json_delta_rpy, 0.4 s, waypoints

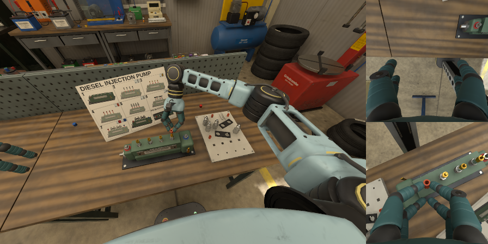R 447 -41 159, -43 20 -88, 42 91 0, 8, tips 18 -12 131, 19 12 132, -19 9 130, -19 -10 131. L 315 398 306, 0 0 -100, 0 -100 0, 112, tips 19 66 131, 19 -66 131, -19 -66 131, -19 66 131. Base. Head -13 52. Camera 127 -15 596, 60 -14 -78, -22 -98 0

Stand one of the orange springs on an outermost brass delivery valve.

{"right": {"position": {"x": -3.5, "y": 1.3, "z": -4.1}, "rotation": {"roll": 7.6, "pitch": 15.1, "yaw": 1.0}, "grip": 0.00, "thumb": {"thumb_x": 0.0, "thumb_y": 1.8, "thumb_z": -0.6}, "index": {"index_x": -1.0, "index_y": -3.5, "index_z": -1.1}, "middle": {"middle_x": 0.0, "middle_y": -0.1, "middle_z": 0.0}, "ring": {"ring_x": 0.0, "ring_y": 0.5, "ring_z": -0.4}}, "left": {"position": {"x": 0.1, "y": -0.1, "z": 0.0}}}
